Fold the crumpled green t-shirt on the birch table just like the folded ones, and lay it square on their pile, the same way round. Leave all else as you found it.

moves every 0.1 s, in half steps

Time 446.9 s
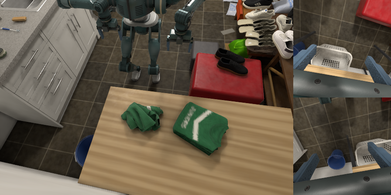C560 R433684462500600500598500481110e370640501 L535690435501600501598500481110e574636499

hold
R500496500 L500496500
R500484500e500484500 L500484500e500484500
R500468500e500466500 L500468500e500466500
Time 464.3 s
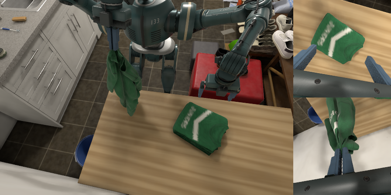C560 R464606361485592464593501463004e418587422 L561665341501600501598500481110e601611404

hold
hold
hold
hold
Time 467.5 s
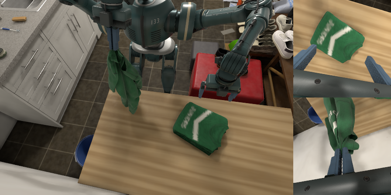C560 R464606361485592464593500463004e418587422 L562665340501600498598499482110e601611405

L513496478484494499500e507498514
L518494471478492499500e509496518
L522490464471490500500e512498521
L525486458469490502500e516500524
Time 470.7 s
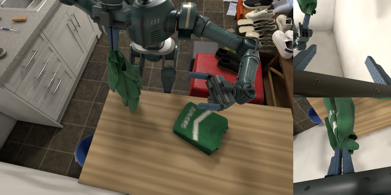C560 R464606361485592464593501463004e418587422 L529620325409459489513497401110e607655397

L417526544488540469500e461468451
L430528543488538467500e462466457
L441530541491536465500e461462463
L452532537491530463500e464458468
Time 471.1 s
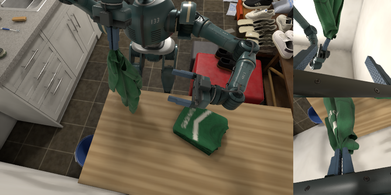C560 R464606361485592464593500462004e418586422 L510626336404485525477489403110e599647387

L463530533491526463500e468460475
L474526527493524466500e468458479
L481524525492520468500e473460484
L486522520494516470500e476464489
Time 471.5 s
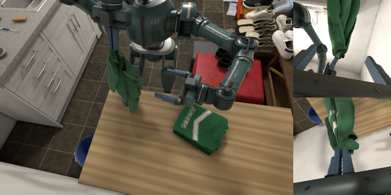C560 R464606361485592464593501463004e418587422 L504633342410512542457492410110e592638383

L493518515495514473500
L498514512495510474500
L498510508496508481500
L501508506497506485500e488480498
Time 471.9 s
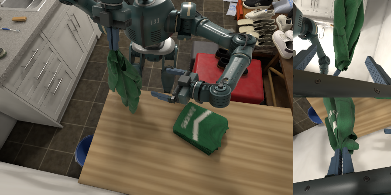C560 R464606361485592464593501463004e418587422 L503636345418530549448498414110e587633381

L501506504498504489500e490480498
L500502502499502494500
hold
hold
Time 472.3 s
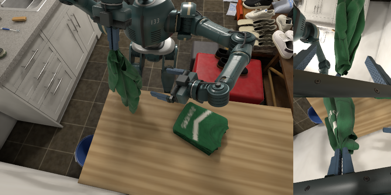C560 R464606361485592464593501463004e418587422 L503637345421535550446500416110e586630381

hold
L487504505500508502488
L472508508500518502476
L465510509500520500500
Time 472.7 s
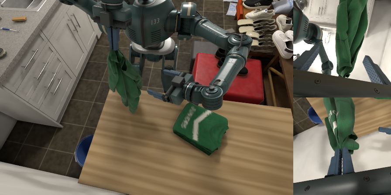C560 R464606361485592464593501463004e418587422 L499638346425535557439500421095e582630378

L465508509502520500475
L467508510502520500500
L467508510500518502481
L467510510500518502500
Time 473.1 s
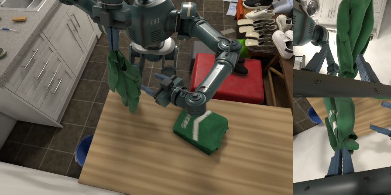C560 R464606361485592464593501463004e418587422 L492640349434534567428500430063e572631373

L468510508500520500484
L468508508500520500500
L469510510502518500500
L474510517
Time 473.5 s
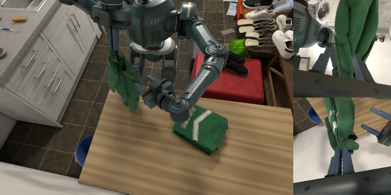C560 R464606361485592464593501463004e418587422 L486642350444533576420500440050e560632370

L479510522500504500500
L483510525
L481510525
L481510525
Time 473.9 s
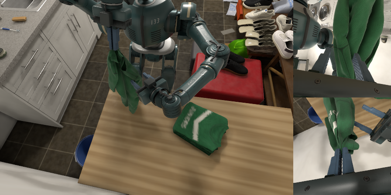C560 R464606361485592464593501463004e418587422 L481644356445533577419500442050e561633370

L482512527
L482512527
L483510523
L489506514
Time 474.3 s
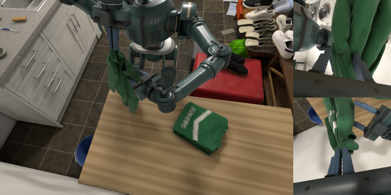C560 R464606361485592464593500463004e418587422 L477647362445533577419500442050e563634370

hold
hold
hold
hold
hold
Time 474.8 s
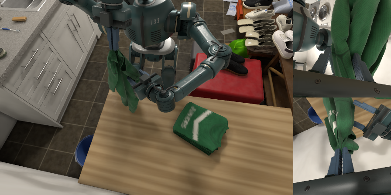C560 R464606361485592464593501463004e418587422 L477647362445533577419500442050e563634370

hold
hold
L498500500500500500494
L498502502500498500487
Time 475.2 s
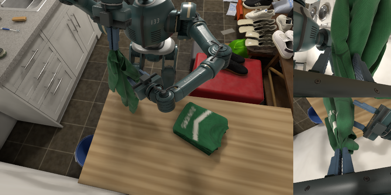C560 R464606361485592464593501463004e418587422 L477647362445533577419500442050e563634370

hold
L500502502500500500489
L497502504
L497502504500500500490
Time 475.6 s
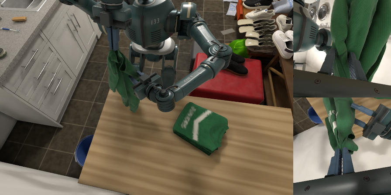C560 R464606361485592464593501463004e418587422 L476647363445533576419500441030e563634370

L498500502500500500490
hold
L500500502500500500503
L500500502500500500493
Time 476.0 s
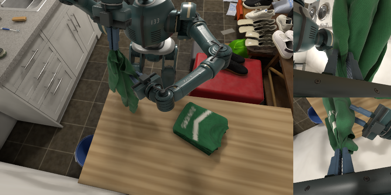C560 R464606361485592464593501463004e418587422 L476647363445533576419500441023e563634370

L500500500500500500490
L500500500500500500490
hold
L500500500500500500495
